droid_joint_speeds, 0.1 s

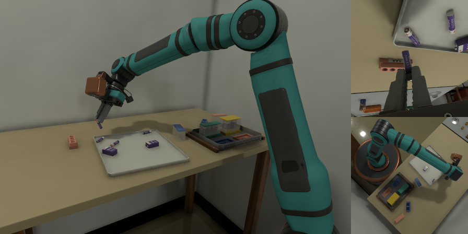R joints -30 18 94 38 75 -107, 632 490 88, -35 49 -80, -82 -58 0, 9. Camera -243 541 367, 88 -37 -29, -37 -93 6

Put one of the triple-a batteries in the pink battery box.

[0.01, 0.24, -0.13, 0.65, 0.26, -0.32, 1.00]
